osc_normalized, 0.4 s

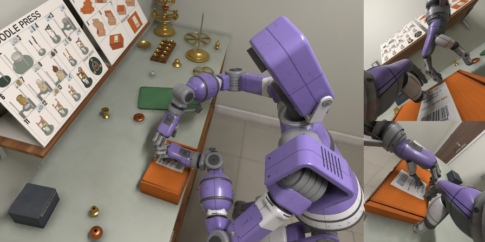R 500 -84 93, 5 -9 -99, 32 95 -6, 75, tips 15 2 124, 21 92 125, 4 92 125, -13 93 121. L 496 3 97, 66 -6 -75, -74 6 -66, 21, tips 15 -32 123, 21 -68 125, 4 -68 125, -13 -69 122. Base. Camera 321 701 1000, 12 -71 -69, -97 -24 8

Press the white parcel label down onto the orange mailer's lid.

[0.000, 0.000, 0.000, 0.000, 0.000, 0.000, -0.59, 0.000, 0.000, 0.000, 0.000, 0.000, 0.000, 0.000, 0.000, 0.000, 0.000, 0.000, 0.000, -0.143, 0.008, 0.000, 0.000, 0.000, 0.000, 0.27, -0.002, 0.031, 0.003, 0.000, 0.000, 0.000, 0.000, 0.000, 0.000, 0.000, 0.000, 0.000, 0.000, 0.000, 0.000]
